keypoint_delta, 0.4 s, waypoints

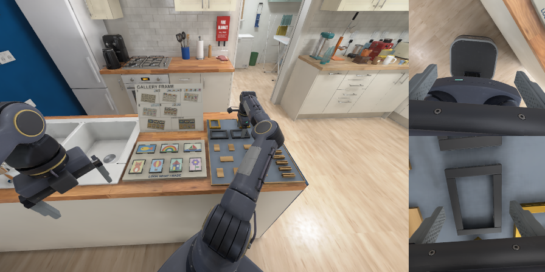R 229 598 711, 0 100 0, -4 0 100, 91. L -309 364 180, 0 100 0, 64 0 77, 110. Base. Head -50 42. Camera 645, 0 67 74, 100 0 0

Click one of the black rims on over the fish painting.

R501521500 L500500500500500500500500500 B500500500 E500500
